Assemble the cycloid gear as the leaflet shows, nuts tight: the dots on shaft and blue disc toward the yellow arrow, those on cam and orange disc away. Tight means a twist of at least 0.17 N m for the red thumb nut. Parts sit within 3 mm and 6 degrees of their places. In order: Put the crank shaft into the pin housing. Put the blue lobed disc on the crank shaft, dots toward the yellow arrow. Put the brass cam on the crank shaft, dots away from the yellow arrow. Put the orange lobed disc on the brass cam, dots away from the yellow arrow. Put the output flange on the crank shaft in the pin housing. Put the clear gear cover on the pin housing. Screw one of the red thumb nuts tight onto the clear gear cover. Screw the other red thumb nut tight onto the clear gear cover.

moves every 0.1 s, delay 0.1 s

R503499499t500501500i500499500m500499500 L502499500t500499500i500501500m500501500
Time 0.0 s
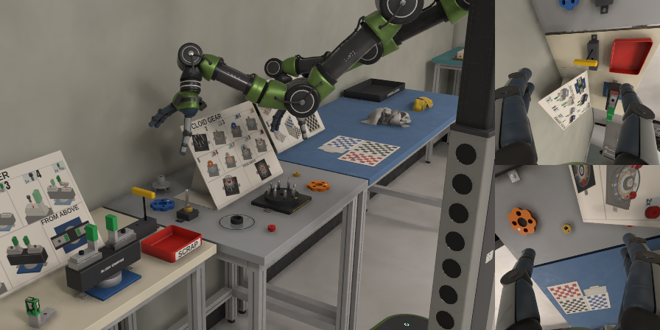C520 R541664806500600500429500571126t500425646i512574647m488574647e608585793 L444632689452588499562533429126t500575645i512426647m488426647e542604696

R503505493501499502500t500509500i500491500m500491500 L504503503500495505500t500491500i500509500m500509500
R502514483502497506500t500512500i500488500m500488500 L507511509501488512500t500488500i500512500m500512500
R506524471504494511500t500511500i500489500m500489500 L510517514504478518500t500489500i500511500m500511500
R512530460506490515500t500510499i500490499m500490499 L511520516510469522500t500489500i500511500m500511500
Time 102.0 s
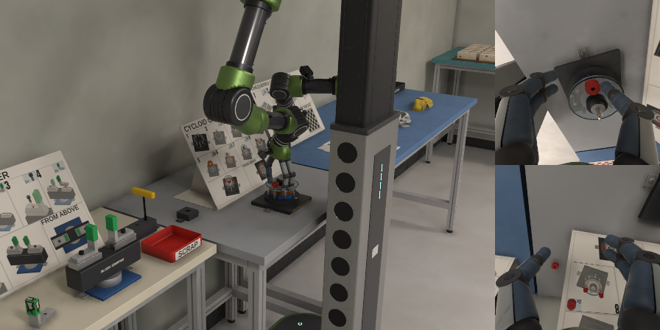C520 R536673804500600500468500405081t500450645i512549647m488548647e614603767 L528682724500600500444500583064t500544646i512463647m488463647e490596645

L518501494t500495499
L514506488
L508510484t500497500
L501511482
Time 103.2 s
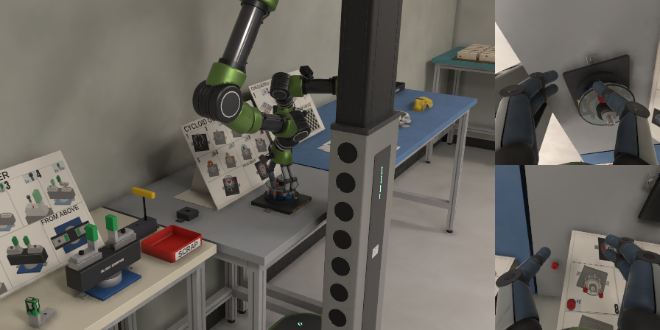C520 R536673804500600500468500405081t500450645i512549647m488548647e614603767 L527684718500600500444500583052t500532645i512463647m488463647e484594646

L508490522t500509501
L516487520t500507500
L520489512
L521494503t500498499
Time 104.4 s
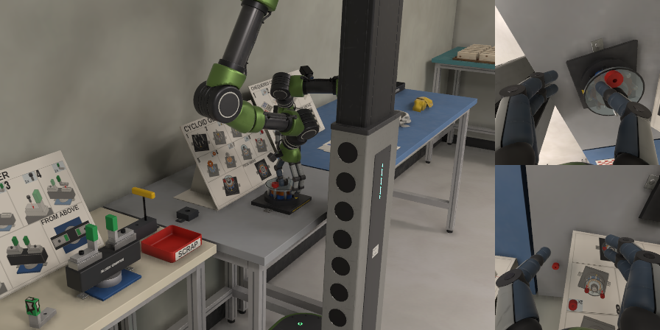C520 R537673804499600500468500405081t500450645i512549647m488548647e614603767 L534684719500600500445500583055t500535645i512463647m488463647e481596654

L479501504t500505501
L483500512t500507501
L491497518t500509501
L498494521t500510501
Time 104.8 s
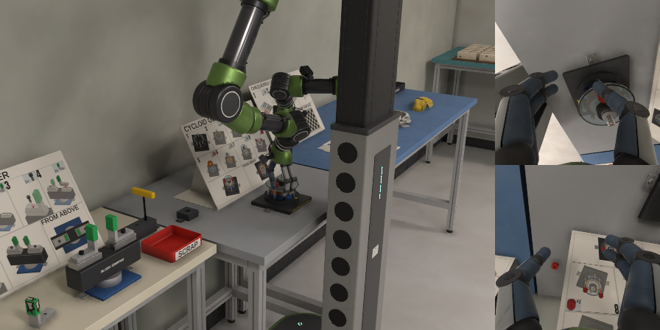C520 R536673804500600500468500405081t500450645i512549647m488548647e614603767 L527684718500600499444500583052t500532645i512463647m488463647e484594646

L501494519t500509500
L502495515t500507500
Lt500502500
Lt500498500
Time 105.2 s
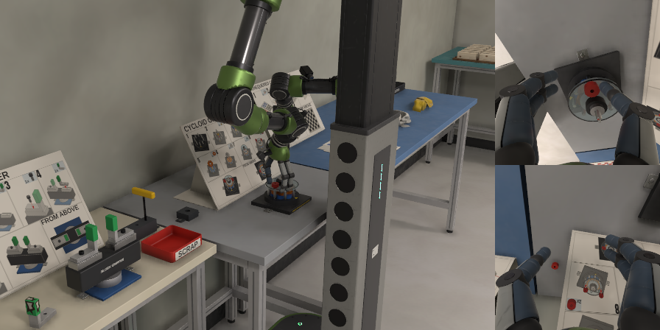C520 R536673804500600500468500405081t500450645i512549647m488548647e614603767 L526683724500600499444501583063t500543646i512463647m488463647e490596644

Lt500495500
L499500500
hold
hold
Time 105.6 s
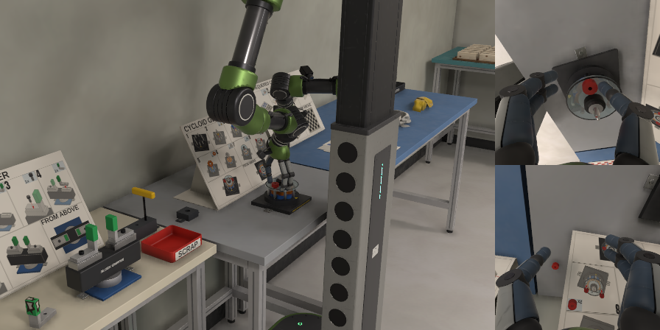C520 R537673804499600500468500405081t500450645i512549647m488548647e614603767 L526683724500600500444500583060t500540646i512463647m488463647e491596643

hold
L508495503
L515491505
L521491504
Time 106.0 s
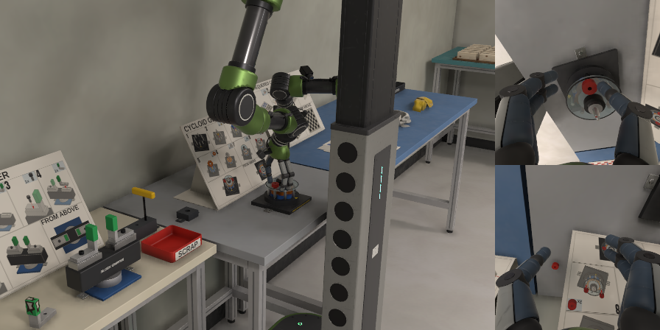C520 R537673804500600500468500405081t500450645i512549647m488548647e614603767 L527682725500600500444500583059t500539646i512463647m488463647e491596643

L521496500
L519502494
L515506488
L508509484
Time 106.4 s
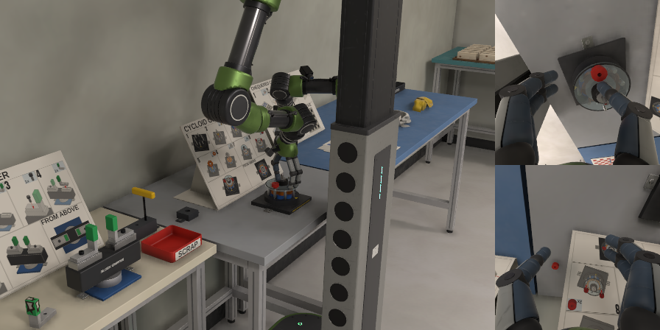C520 R537673804500600500468500405081t500450645i512549647m488548647e614603767 L533681724500600500444500583059t500539646i512463647m488463647e488598650

L501511482
L493509482
L486507482t500498500
L479505487
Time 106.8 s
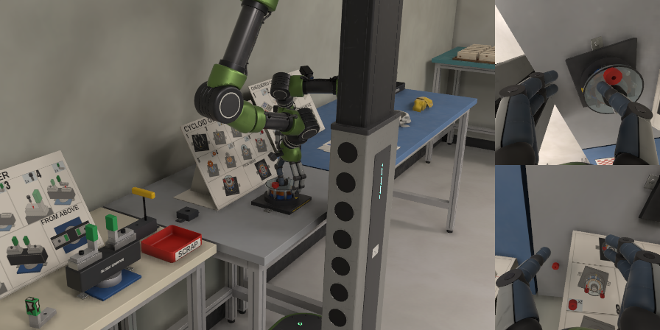C520 R537673804499600500468500405081t500450645i512549647m488548647e614603767 L535683720500600501445499583056t500536645i512463647m488463647e482597654

L477502495
L479501504t500504500
L483500512t500507501
L492497518t500508501
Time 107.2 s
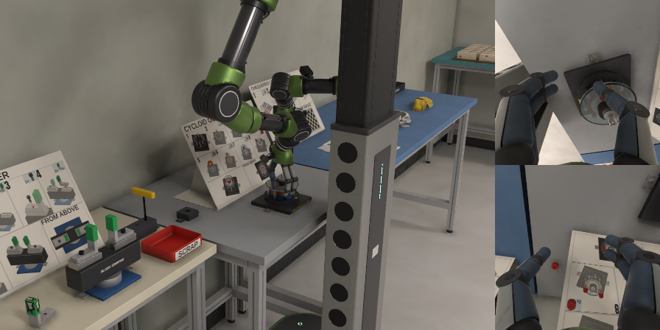C520 R536673804500600500468500405081t500450645i512549647m488548647e614603767 L528684718500600500444500583052t500532645i512463647m488463647e482595648

L499494522t500510501
L508490521t500509500
L516487520t500507500
L521489512
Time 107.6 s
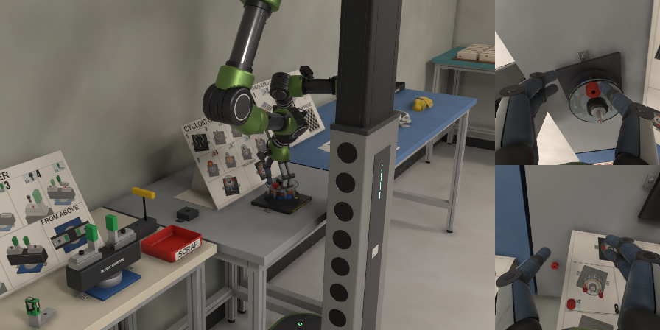C520 R536673804500600500468500405081t500450645i512549647m488548647e614603767 L527683723500600499443500582063t500543646i512463647m488463647e489596644

L521495504t500498500
L518501495t500496500
L514506488t500495500
L507510483
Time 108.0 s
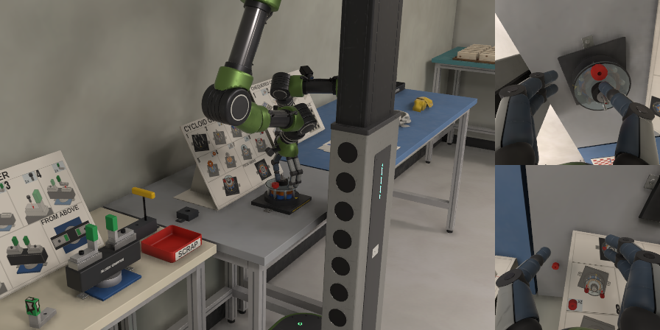C520 R537673804499600500468500405081t500450645i512549647m488548647e614603767 L533681724500600500444500583061t500541646i512463647m488463647e488598650

L501511482
L493509482
L485506483t500498500
L479505487
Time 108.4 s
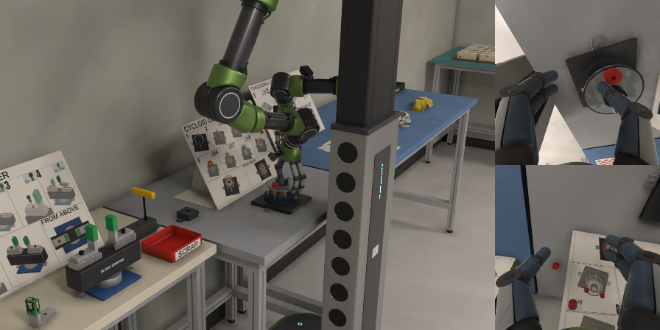C520 R537673804499600500468500405081t500450645i512549647m488548647e614603767 L535683720500600501445499583056t500536645i512463647m488463647e482597654

L477502495
L479501504t500505501
L484500511t500507501
L492497518t500508501
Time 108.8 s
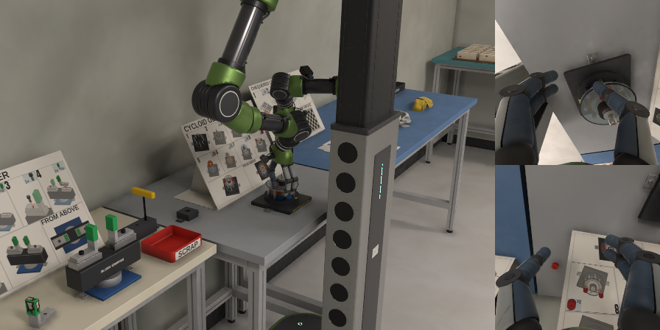C520 R536673804500600500468500405081t500450645i512549647m488548647e614603767 L528684718500600500444500583052t500532645i512463647m488463647e482595648

L500494522t500510501
L508490522t500511501
L516487521t500511500
L522487516
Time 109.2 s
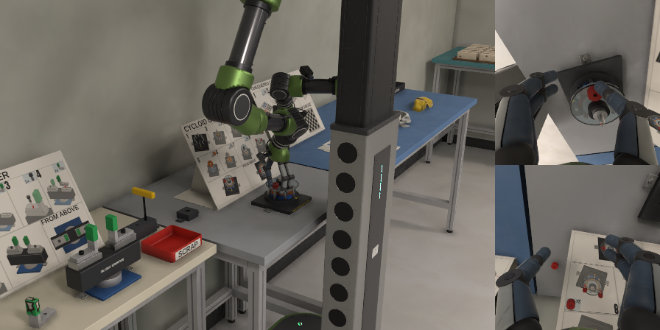C520 R536673804500600500468500405081t500450645i512549647m488548647e614603767 L526683721499600498443501582056t500536646i512463647m488463647e489596644

L523493507t500504499
L518501496t500497500
L514506489t500495500
L508510484t500494500
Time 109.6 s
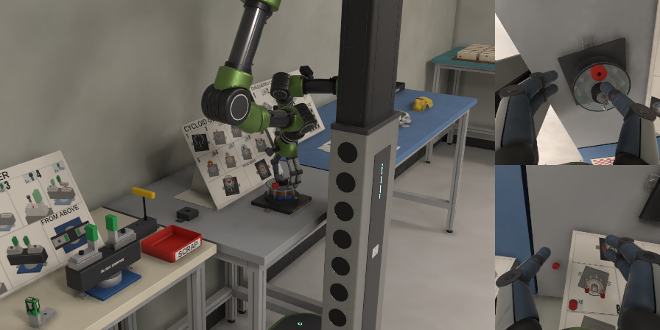C520 R537673805499600500468500405081t500450645i512549647m488548647e614603767 L533681724500600500444500583063t500543645i512463647m488463647e487598650

L501511482
L493508482
L486506483t500495500
L479506485t500493500
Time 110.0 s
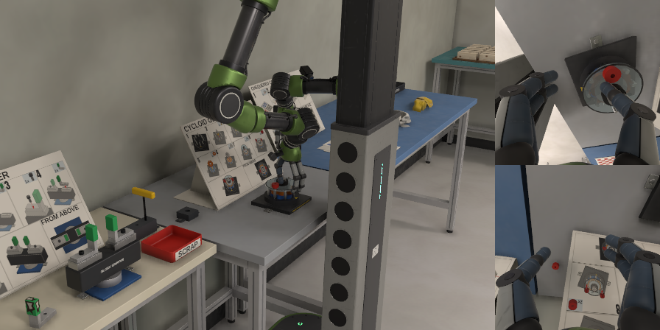C520 R537673805499600500468500405081t500450645i512549647m488548647e614603767 L535683721501600502445499584064t500544645i512463647m488463647e483597654

L473505488t500491500
L469506493t500490500
L468505497t500491500
L470503501t500493500
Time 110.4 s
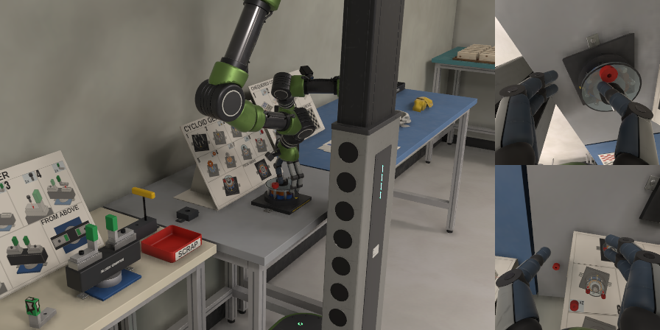C520 R538673805499600500468500405081t500450645i512549647m488548647e614603767 L534683722503600503449499586057t500537645i512463647m488463647e482595650

L473501502t500498500
L497501497500500500500t500501500i500503500m500503500
Lt500505501
L500500492t500508501i500502500
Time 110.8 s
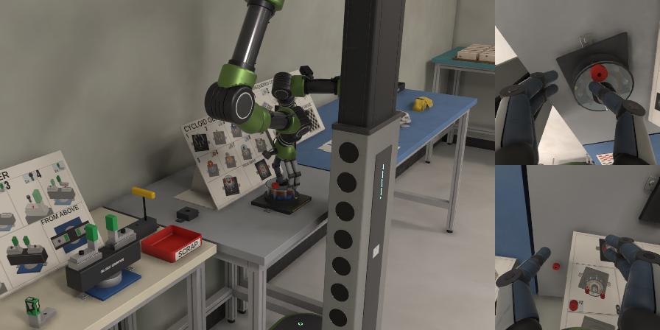C520 R538673804499600500468500405081t500450645i512549647m488548647e614603767 L533683724504600502450500587047t500528645i512464647m488464647e488596645

Lt500505500i500501500
Lt500505500
L498501498t500506500
L498501498500498501500t500507501
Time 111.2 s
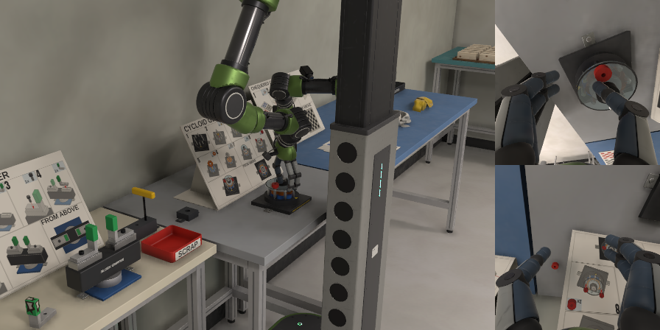C520 R536673804500600500468500405081t500450645i512549647m488548647e613603767 L533683723505600503450500587049t500532645i512465647m488465647e485596647

L499501499
L499500500499499501500t500509501i500498500m500498500
L500498501498499503500t500509500
L501496501496499505500t500510500
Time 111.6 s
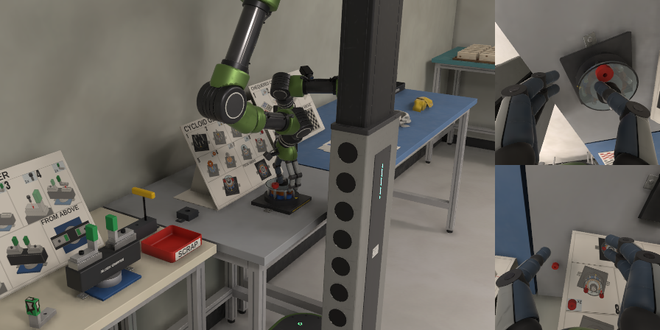C520 R537673804499600500468500405081t500450645i512549647m488548647e614603767 L533682723504600503450500586053t500535645i512465647m488465647e485596648

L501494501
L499494503t500497500i500505500m500505500
L489495508t500492500
L480498513t500488500i500511500m500511500
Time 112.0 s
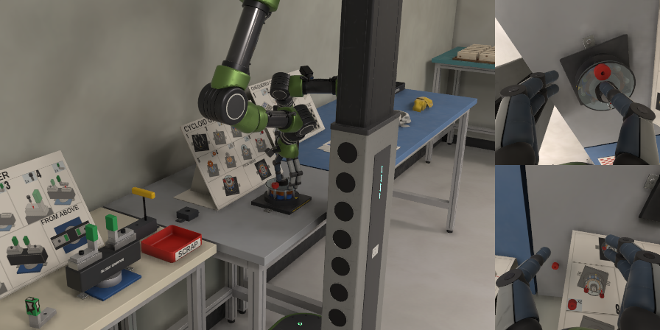C520 R537673804500600500468500405081t500450645i512549647m488548647e614603767 L533681724500600500449500586058t500541646i512466647m488466647e486597650

L474500517t500488500i500505500m500506500
L475501516t500489500i500505500m500506500
L483501512t500495500i500504500m500504500
L491502506i500502499m500503499
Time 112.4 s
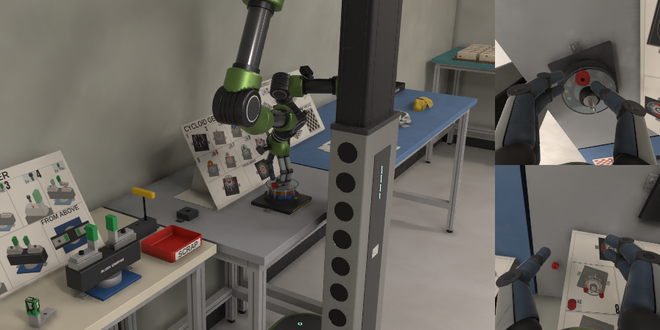C520 R537673804500600500468500405081t500450645i512549647m488548647e614603767 L526681729500600499449501586037t500527646i512473647m488474647e495597643

L497505502t500492498i500507498m500508498
L499508500t500498499i500502499m500502499
L499510500t500493498i500505499m500505499
L500509500t500502501i500499501m500498501
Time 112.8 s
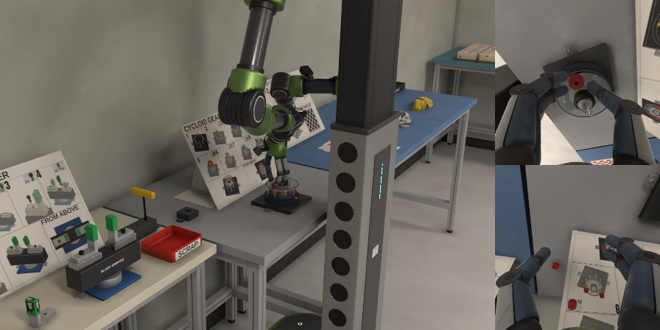C520 R537673804499600500468500405081t500450645i512549647m488548647e614603767 L524683730500600500449500586028t500523644i512478645m488479646e498597642

L500507500
L501505500500494500500t500502501i500499501m500498501
L501503500500478500500
L500501500500461500500
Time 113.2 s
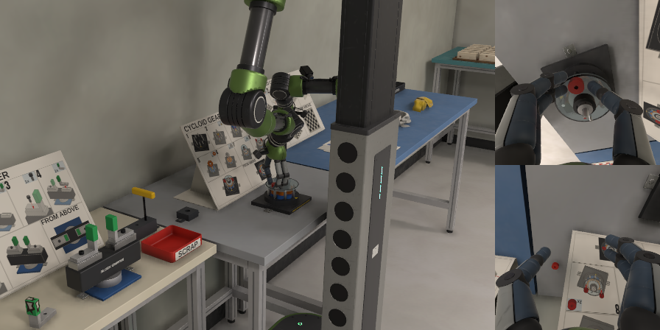C520 R537673804500600500468500405081t500450645i512549647m488548647e614603767 L524685729500600500446500584029t500524645i512477646m488478647e499598642

L500500500500449501500
L499500500500444501500
L500500500500443501500
L500500499500450501500t500496500i500504500m500505500
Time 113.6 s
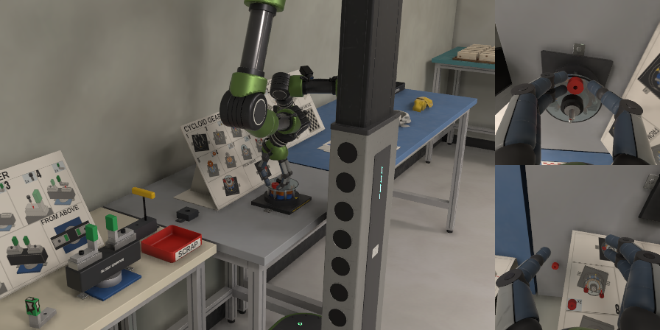C520 R537673804500600500468500405081t500450645i512549647m488548647e614603767 L524685729500600500411500545029t500524645i512477646m488478647e499601649

L501499499500466501500
Lt500496500i500504500m500505500
L500500499499494500500t500496500i500504500m500502500
L500500500t500496500i500504500m500500499
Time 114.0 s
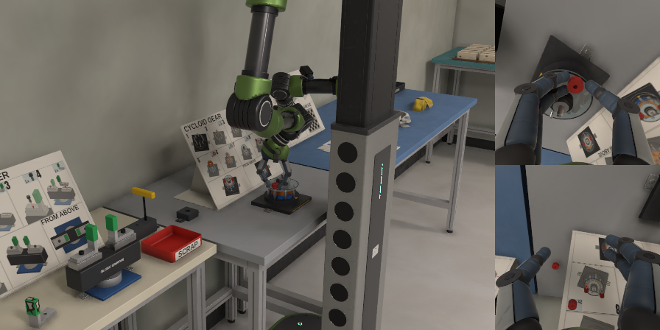C520 R537673804499600500468500405081t500450645i512549647m488548647e614603767 L524685729499600501400499510022t500520645i512481646m488481647e503604655

Lt500496500i500504500
Lt500496500i500499500
Lt500494497i500505498m500507498
Lt500485493i500513495m500515495
Lt500477488i500520492m500522492
hold
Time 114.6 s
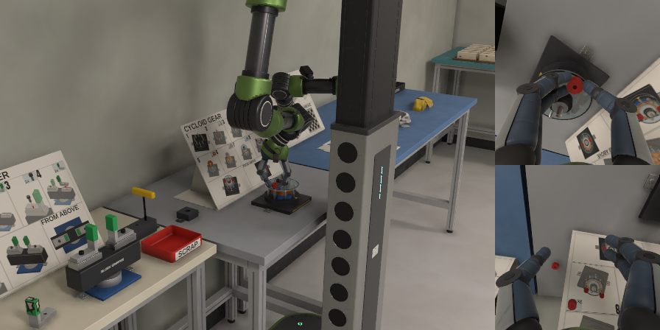C520 R537673804500600500468500405081t500450645i512549647m488548647e614603767 L524685729500600500400500509015t500515644i512484646m488482646e503604655

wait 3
L501499500
L501498500
hold
hold
L501499500500518500500
L501499501500536500500
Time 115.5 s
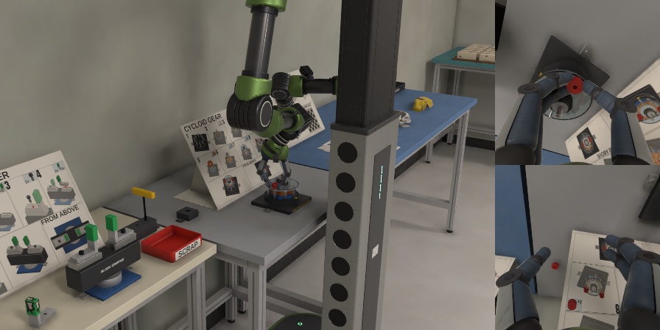C520 R537673804500600500468500405081t500450645i512549647m488548647e614603767 L524685729500600500400500509014t500515644i512485646m488483646e503604655

L501499501500551500500
L501499500500556500500i500519492m500517493
L501499499500557500500
L501499499501555501500
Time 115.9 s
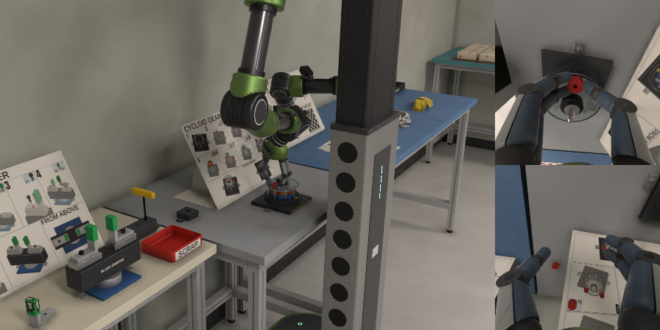C520 R537673804500600500468500405081t500450645i512549647m488548647e614603767 L524685730500600499418501557014t500515644i512484646m488484646e500601650

L501498499501541501500
hold
hold
L501499499
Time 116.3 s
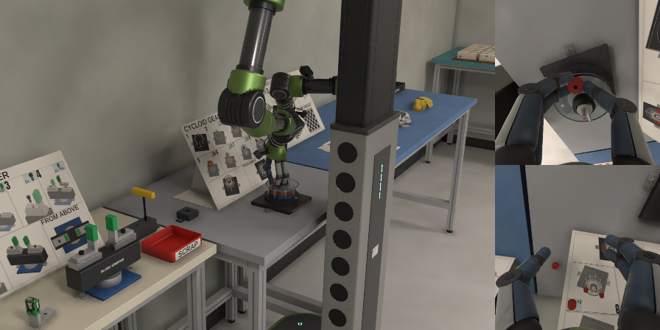C520 R536673804500600500468500405081t500450645i512549647m488548647e614603767 L524685730499600500449500586014t500515644i512485646m488484646e498598643

hold
hold
L501499499500517499500
L502499499499533499500
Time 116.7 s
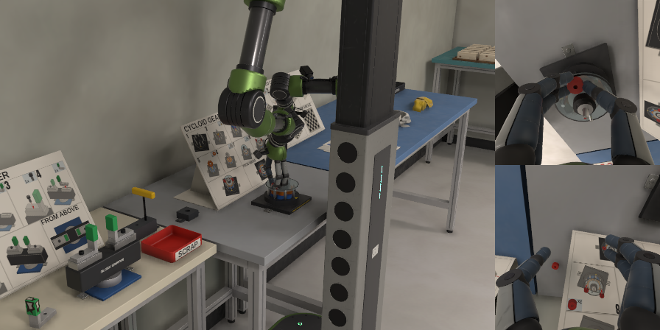C520 R537673804500600500468500405081t500450645i512549647m488548647e614603767 L524685730499600500450500586014t500515644i512485646m488484646e498598643

L502499499500536500500
L501499499501526500500
hold
hold
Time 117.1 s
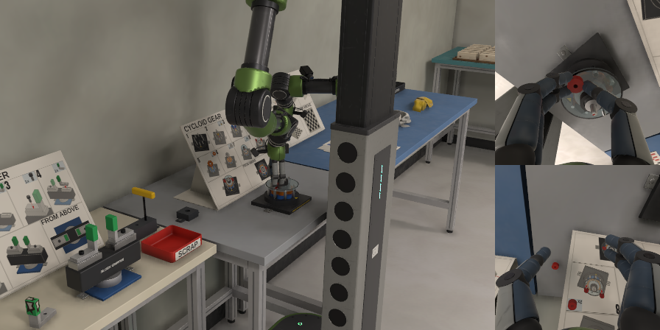C520 R537673804499600500468500405081t500450645i512549647m488548647e614603767 L525685730500600500480500598014t500515644i512484646m488485646e502596638

Li500520491m500514494
hold
Lt500484493i500514494m500510496
Lt500495498i500504499m500503499
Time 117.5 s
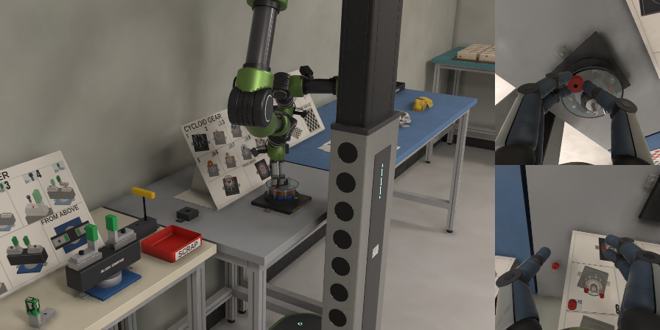C520 R537673804499600500468500405081t500450645i512549647m488548647e614603767 L525685730500600500483500598014t500515644i512484646m488485646e504596637

Lt500501500i500499500m500499500
Lt500502500i500498500m500498500
Lt500503500i500497500m500497500
Lt500503500i500497500m500497500
Lt500503500i500497500
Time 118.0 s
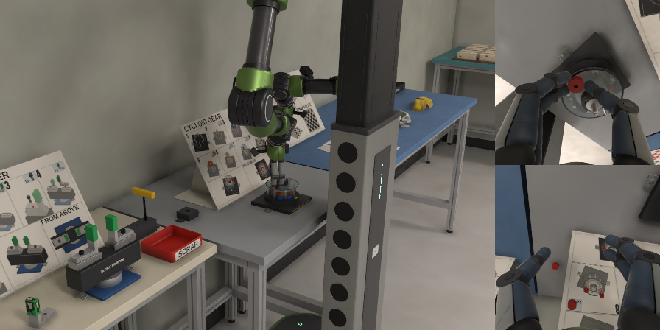C520 R537673804499600500468500405081t500450645i512549647m488548647e614603767 L525685730500600500483500599021t500519645i512481647m488482646e504596637

hold
L501500500t500502500i500498500m500499500
Lm500498500
L501500500500496500500t500502501
L500500499499483500500
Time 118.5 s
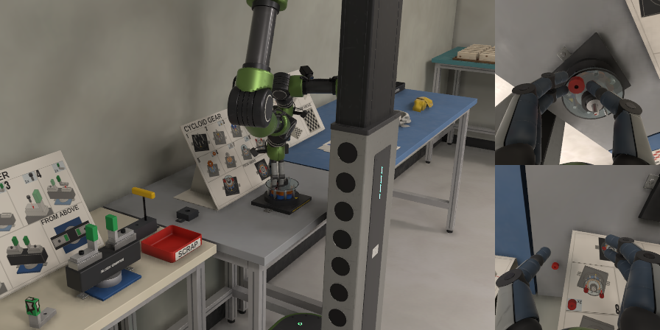C520 R537673804499600500468500405081t500450645i512549647m488548647e614603767 L525685730500600500483500599026t500522645i512478647m488479646e504596637

L500500499500467500500
L500500500500454500500m500499500
L499499502501446501500
L499499502501442501500
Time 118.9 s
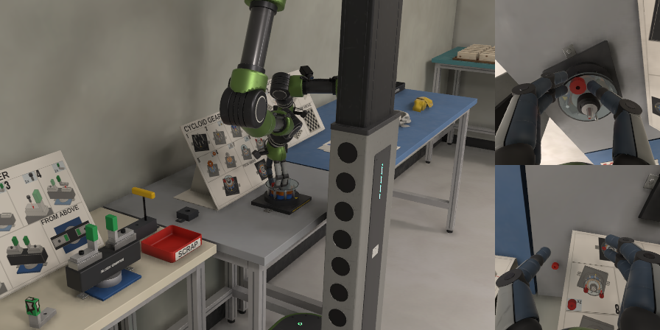C520 R537673804500600500468500405081t500450645i512549647m488548647e614603767 L524685729501600500450501587029t500523646i512478647m488478646e499597641

L500499501500441501500
L500499499500441501500
L501499499499442501500t500497500i500503500m500502500
L500500499499456501500t500495500i500505500m500504500
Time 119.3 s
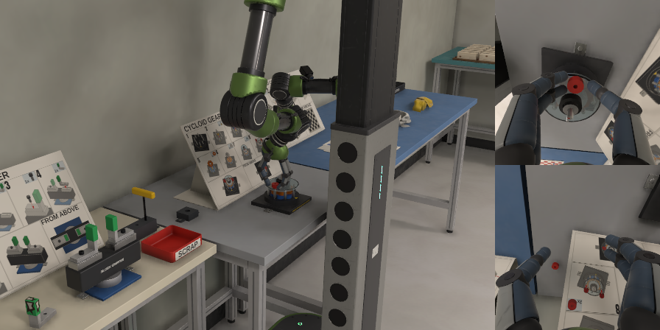C520 R537673804500600500468500405081t500450645i512549647m488548647e614603767 L524685729500600501408500539029t500523646i512478647m488478646e499601650

L501500499499473500500t500495500i500505500
Lt500495500i500505500m500504500
Lt500495500i500505500m500504500
L500500500t500495500i500506500m500501500
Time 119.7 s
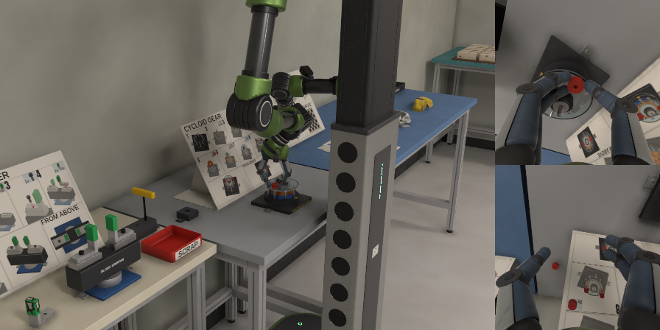C520 R537673804499600500468500405081t500450645i512549647m488548647e614603767 L524685729500600500400500509019t500518646i512482647m488481646e503604655

Lt500493497i500505498m500505498
Lt500484492i500512494m500512495
Lt500476487i500519491m500519492
Lm500519493
hold
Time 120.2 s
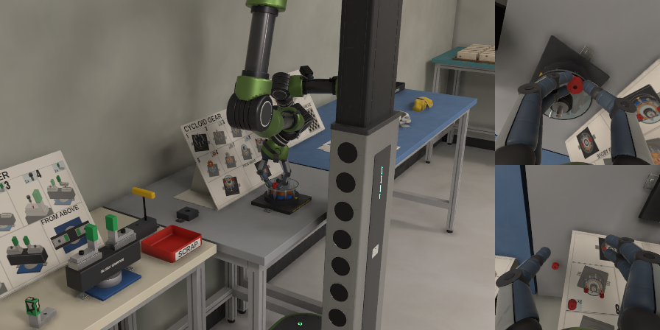C520 R537673804500600500468500405081t500450645i512549647m488548647e614603767 L524685729500600500400500509014t500515644i512485646m488482646e503604655

Lm500519493
Li500518492
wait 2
L501499501500518500500
L501499501500536500500
L501499501500551500500
L502499501500556501500
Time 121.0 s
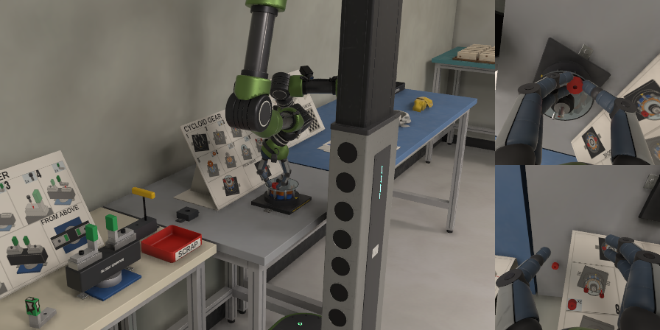C520 R537673804500600500468500405081t500450645i512549647m488548647e614603767 L524685729500600500403500522014t500515644i512485646m488483646e502603653

L501499499500558501500
L501499498500556501500i500522491m500515494
L500499498501541500500
L499499497
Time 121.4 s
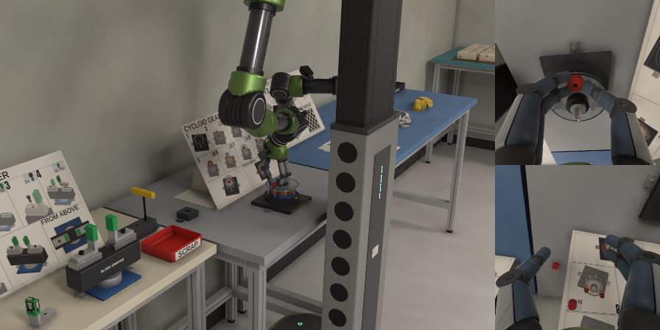C520 R537673804500600500468500405081t500450645i512549647m488548647e614603767 L525685730500600499433500575013t500515644i512482647m488487645e498599646

Li500524490m500511495
hold
L497500497500502501500
hold
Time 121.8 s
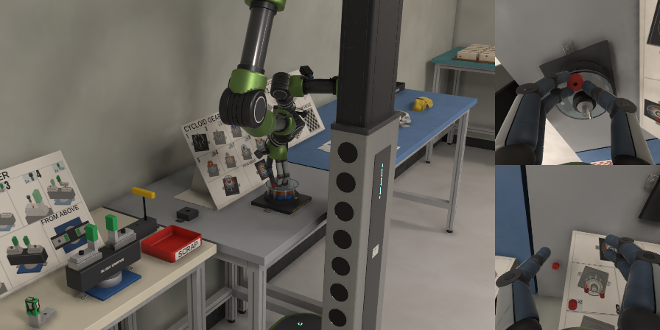C520 R537673804499600500468500405081t500450645i512549647m488548647e614603767 L525685731500600501449500586013t500515644i512482647m488489645e499598643

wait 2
Lt500489496i500513496m500505498
Lt500499500i500501500m500500501
Lt500502500i500499500m500498500
L497500496t500503500i500498500m500497500
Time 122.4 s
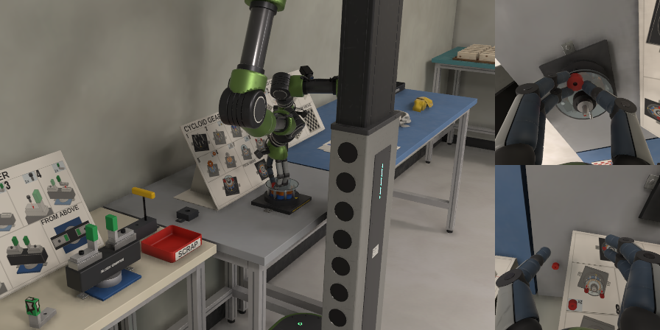C520 R537673804499600500468500405081t500450645i512549647m488548647e614603767 L525685731500600501450499587015t500515645i512480648m488487646e498598643

Lt500503499i500497499m500496499
Lt500505500i500496499m500493500
Lt500506500i500498499m500492500
Lt500505501m500492501
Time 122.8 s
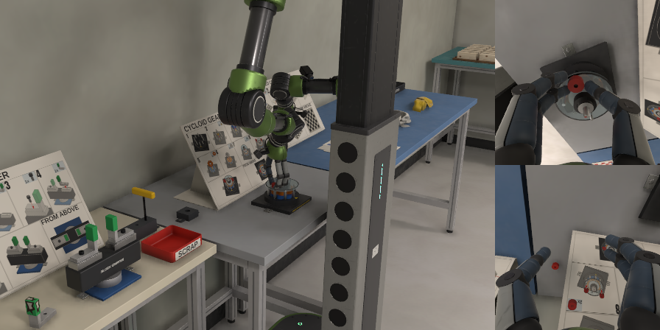C520 R537673804499600500468500405081t500450645i512549647m488548647e614603767 L524685730499600501450499587024t500520644i512477647m488481646e498598643

Lm500496501
hold
Lm500501500
L501500500
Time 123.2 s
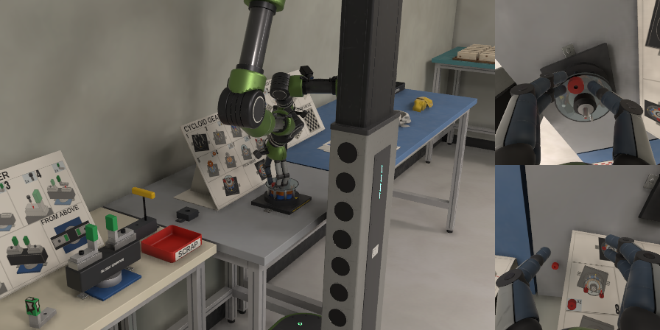C520 R537673804500600500468500405081t500450645i512549647m488548647e614603767 L524685730499600500450499587031t500524645i512476646m488476647e498598642

hold
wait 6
R507505512500501500500t500509500i500492500m500492500 L501488499
R514509525500505500500t500512500i500488500m500488500 L500475499
R522511540500520500500t500512500i500488500m500488500 L497465497500497499500
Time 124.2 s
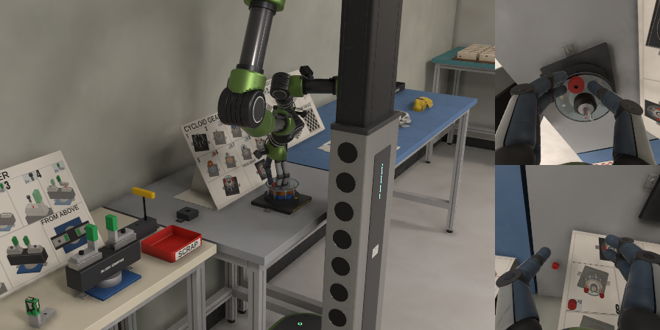C520 R537673805499600500468500405079t500451645i512548647m488547647e614603767 L524684730499600500450499587030t500524645i512476646m488477646e498598642

R525508548500538500500t500512500i500488500m500488500 L492464493499492500500
R524502551500554500500t500512500i500488500m500488500 L479470485500484500500
R522497550501563500500t500505500i500496500m500496500 L465479476500475500500
R520491547502567502500t500504499i500496499m500497499 L452490467500466500500
